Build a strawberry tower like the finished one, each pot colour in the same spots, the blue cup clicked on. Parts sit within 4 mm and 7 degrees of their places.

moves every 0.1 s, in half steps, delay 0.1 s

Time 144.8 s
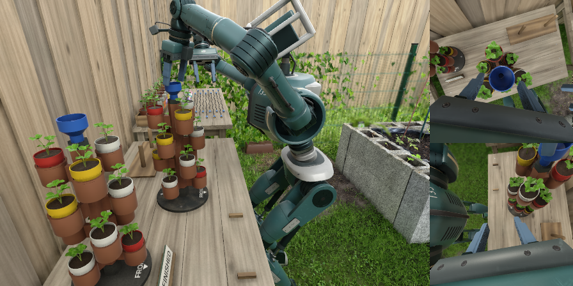C524 R490544498511587452403500477054e495535588 L469532453476597510544501590072e524509394

L560478427
L559490419e556522437
L553500415e555530440
L548508413499500498500e549538442
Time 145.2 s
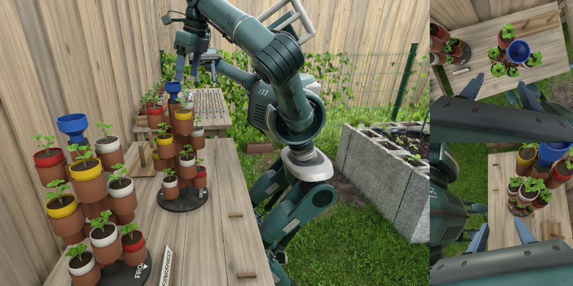C524 R490544498511587452403500477054e495535588 L480530438476596511544501590072e536514381

L548514413
L547516417499500498500
L540514431
L528514449499502498500
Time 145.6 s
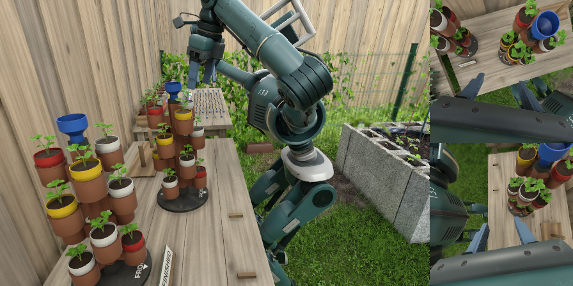C524 R490544498511587452403500477054e495535588 L491534419476597511544501590072e545524370

L514510472
hold
hold
hold
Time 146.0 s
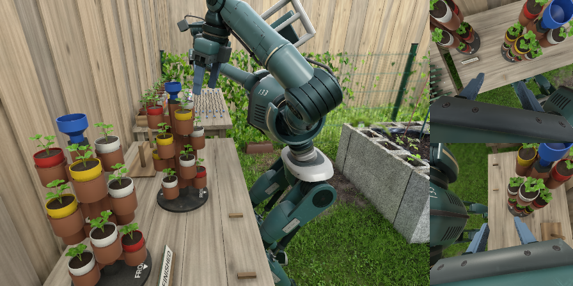C524 R490544498511587452403500477054e495535588 L492534417477597511545501589072e547527368

hold
hold
hold
hold
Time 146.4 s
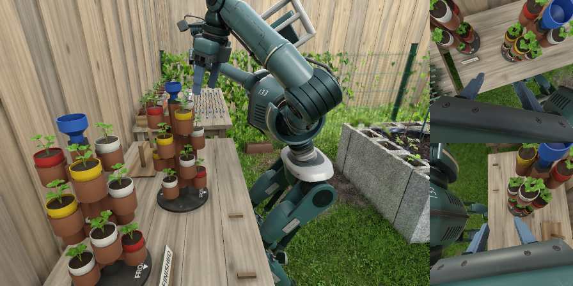C524 R490544498511587452403500477054e495535588 L492534417477597511545501589072e547527368

hold
hold
hold
hold
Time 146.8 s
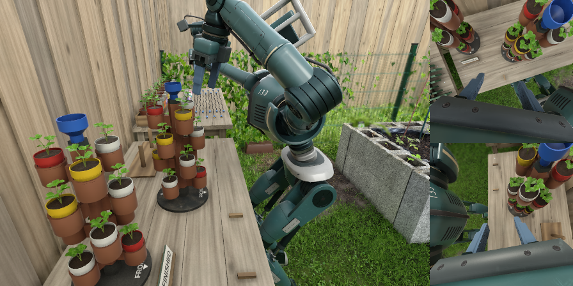C524 R490544498511587452403500477054e495535588 L492534417477597511545501589072e547527368

done
